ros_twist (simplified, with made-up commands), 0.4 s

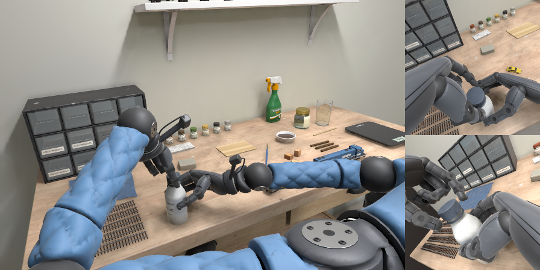R 501 381 68, -25 91 -34, 96 27 1, 46, tips 17 12 123, 26 74 125, 6 74 124, -15 74 121. L 499 387 134, -1 -34 -94, -99 -16 6, 29, tips 17 -15 123, 26 -77 125, 6 -44 74, -13 -40 66. Camera -109 451 498, 89 -22 -39, -26 -96 -5

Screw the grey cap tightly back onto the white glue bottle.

right_twist: {linear: {x: 0.000, y: 0.000, z: 0.000}, angular: {x: 0.00, y: 0.00, z: 0.00}}
right_gripper: {position: 0.031}
right_thumb: {thumb_x: 0.000, thumb_y: 0.000, thumb_z: 0.000}
right_index: {index_x: 0.000, index_y: 0.000, index_z: 0.000}
right_middle: {middle_x: 0.000, middle_y: 0.000, middle_z: 0.000}
right_ring: {ring_x: 0.000, ring_y: 0.000, ring_z: 0.000}
left_twist: {linear: {x: -0.011, y: -0.001, z: 0.000}, angular: {x: 0.01, y: -0.01, z: 1.64}}
left_gripper: {position: 0.022}
left_thumb: {thumb_x: -0.001, thumb_y: -0.014, thumb_z: 0.000}
left_index: {index_x: -0.001, index_y: 0.013, index_z: 0.000}
left_middle: {middle_x: 0.000, middle_y: 0.000, middle_z: 0.000}
left_ring: {ring_x: 0.001, ring_y: 0.000, ring_z: 0.003}
